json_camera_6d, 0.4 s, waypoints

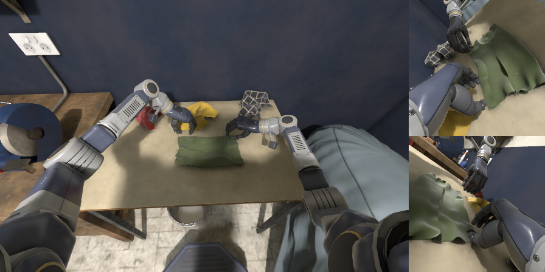R 123 -4 755, -51 42 75, -80 -55 -24, 17, tips 15 29 124, 21 60 126, 4 61 125, -12 58 122, -27 62 109. L -90 -20 730, 0 64 77, -100 5 -4, 38, tips 15 -20 124, 21 -73 125, 4 -73 125, -13 -74 121, -27 -76 109. Base. Head -3 50. Camera 1401, 0 -64 -77
{"right": {"position": [0.123, -0.004, 0.755], "rotation": [-0.313, 0.722, -0.617, -0.799, -0.551, -0.241], "gripper": 0.017, "thumb": [0.015, 0.029, 0.124], "index": [0.021, 0.060, 0.126], "middle": [0.004, 0.061, 0.125], "ring": [-0.012, 0.058, 0.122], "little": [-0.027, 0.062, 0.109]}, "left": {"position": [-0.090, -0.020, 0.730], "rotation": [0.061, 0.765, -0.641, -0.998, 0.047, -0.039], "gripper": 0.038, "thumb": [0.015, -0.020, 0.124], "index": [0.021, -0.073, 0.125], "middle": [0.004, -0.073, 0.125], "ring": [-0.013, -0.074, 0.121], "little": [-0.027, -0.076, 0.109]}, "base": [0.000, 0.000, 0.000], "head": [-0.054, 0.872]}

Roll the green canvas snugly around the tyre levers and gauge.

{"right": {"position": [0.127, -0.001, 0.757], "rotation": [-0.313, 0.725, -0.613, -0.817, -0.535, -0.216], "gripper": 0.003, "thumb": [0.015, 0.035, 0.124], "index": [0.021, 0.051, 0.125], "middle": [0.004, 0.053, 0.125], "ring": [-0.012, 0.049, 0.122], "little": [-0.028, 0.054, 0.109]}, "left": {"position": [-0.090, -0.020, 0.730], "rotation": [0.061, 0.765, -0.641, -0.998, 0.047, -0.039], "gripper": 0.038, "thumb": [0.015, -0.020, 0.124], "index": [0.021, -0.074, 0.125], "middle": [0.004, -0.073, 0.125], "ring": [-0.013, -0.074, 0.121], "little": [-0.027, -0.076, 0.109]}, "base": [0.000, 0.000, 0.000], "head": [-0.055, 0.871]}
